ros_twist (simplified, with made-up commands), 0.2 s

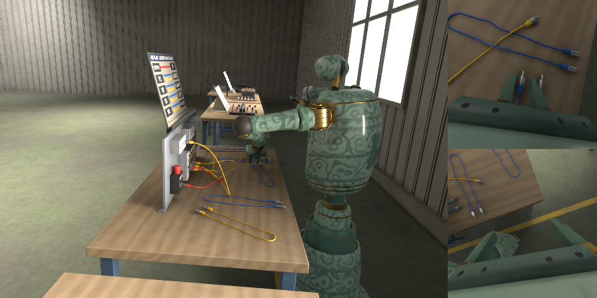R 387 -324 1068, 38 15 -91, 38 -93 1, 110. L 448 58 891, 38 -45 -81, -76 -65 0, 28. Base. Camera -351 1580 1429, 53 -81 -27, -83 -56 4

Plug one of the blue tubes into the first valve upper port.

right_twist: {linear: {x: 0.000, y: 0.000, z: 0.000}, angular: {x: 0.00, y: 0.00, z: 0.00}}
right_gripper: {position: 0.110}
left_twist: {linear: {x: -0.001, y: 0.002, z: -0.058}, angular: {x: 0.00, y: 0.00, z: 0.00}}
left_gripper: {position: 0.028}
cmd_vel: {linear: {x: 0.000, y: 0.000}, angular: {z: 0.00}}
